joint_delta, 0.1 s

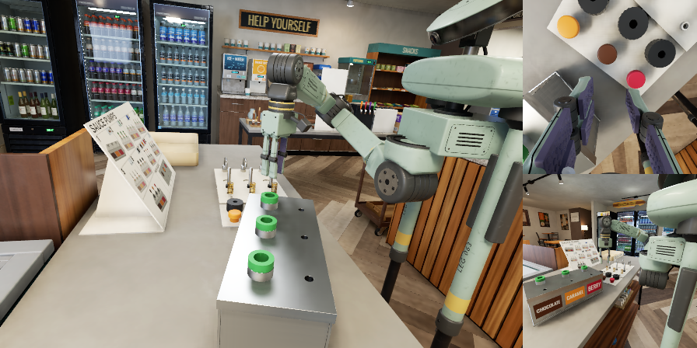R joints 72 108 -58 122 123 -105 100, 557 -28 161, 0 1 -100, -64 -77 -1, 34. Torso joints 605. Base. Camera 607 688 397, -2 -94 -34, -100 -1 8

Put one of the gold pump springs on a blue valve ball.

R585492482507483508412500 B500500500
